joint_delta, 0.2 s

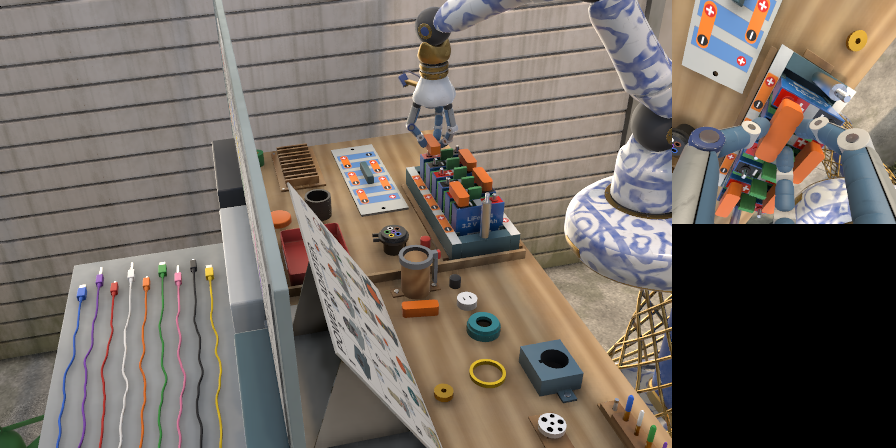R joints -1 27 -42 101 18 61 133, 438 -231 149, -3 0 -100, -100 -2 3, 27, tips 0 -24 147, 17 10 146, -17 11 146. Torso joints 532. Base. Camera 857 1107 838, -12 -83 -54, -98 17 -5

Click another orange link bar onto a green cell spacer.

R497497499513503484503485t500505499i499497499m501497499
